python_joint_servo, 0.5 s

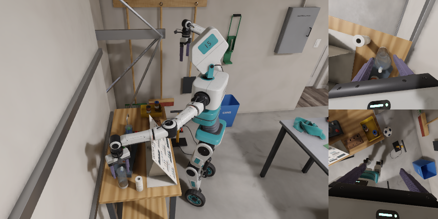R joints 161 31 -115 82 -34 114 -130, 329 -188 541, 0 0 -100, 0 -100 0, 128. L joints 82 81 -85 41 -88 87 108, 338 751 120, 0 0 -100, 53 85 0, 75. Torso joints 400. Base. Camera -220 1298 1105, 36 -74 -57, -89 -45 1
right.servo_j([2.806, 0.543, -2.008, 1.434, -0.586, 1.993, -2.268])
right.gripper.move(0.128)
left.servo_j([1.426, 1.405, -1.489, 0.716, -1.542, 1.512, 1.888])
left.gripper.move(0.075)
torso.move(0.400)
base.move(0.000, 0.000, 0.000)

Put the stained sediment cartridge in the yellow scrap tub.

right.servo_j([2.805, 0.542, -2.008, 1.434, -0.586, 1.993, -2.268])
left.servo_j([1.578, 1.469, -1.370, 0.926, -1.556, 1.684, 1.924])
left.gripper.move(0.066)
